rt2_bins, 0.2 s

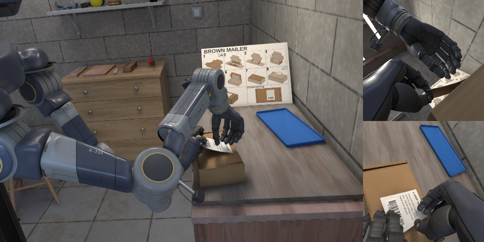R 601 2 949, -18 2 -98, 86 49 -14, 15, tips 15 32 124, 21 62 126, 4 62 125, -13 63 122, -28 65 109. L 543 20 939, 60 74 -30, -35 -9 -93, 7, tips 20 -41 124, 22 -51 123, 4 -75 125, -13 -75 122, -28 -78 109. Base. Camera 326 -771 1390, 18 89 -41, 97 -24 -9

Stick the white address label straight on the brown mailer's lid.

0 129 135 117 128 128 128 214 128 128 128 128 128 128 128 128 128 128 128 128 128 128 128 128 128 128 128 128 128 255 128 128 128 128 128 128 128 128 128 128 128 128 128 128 128 128 128 128
